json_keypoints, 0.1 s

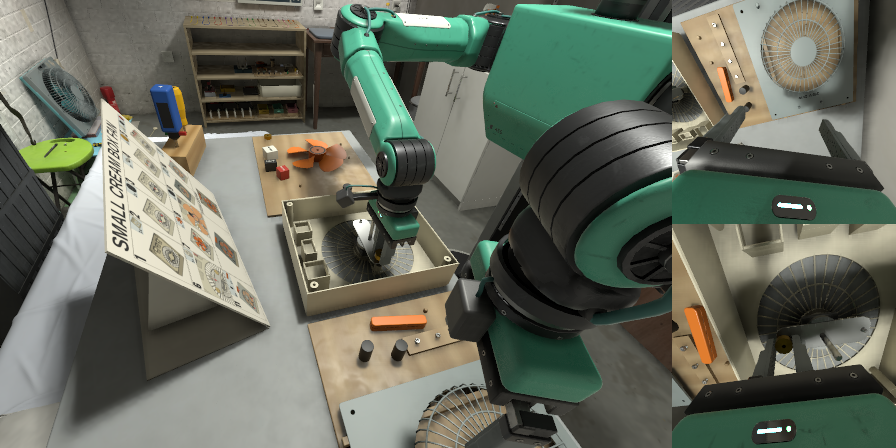R 568 74 854, 0 0 -100, -15 -99 0, 24. L 687 351 1016, 0 1 -100, 57 82 1, 110. Base. Camera 874 393 1302, -39 -64 -66, -89 45 8
{"right": {"points": [568.3, 74.6, 974.4, 571.3, 96.2, 854.4, 564.6, 52.2, 854.5]}, "left": {"points": [686.7, 349.9, 1135.6, 723.6, 404.4, 1016.1, 649.5, 297.6, 1015.2]}, "base": [0.0, 0.0, 0.000]}

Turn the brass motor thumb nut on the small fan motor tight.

{"right": {"points": [569.2, 74.4, 974.5, 580.9, 89.1, 854.4, 556.7, 58.4, 854.6]}, "left": {"points": [686.7, 349.7, 1135.4, 723.5, 404.4, 1016.0, 649.5, 297.6, 1014.9]}, "base": [0.1, 0.1, 0.000]}
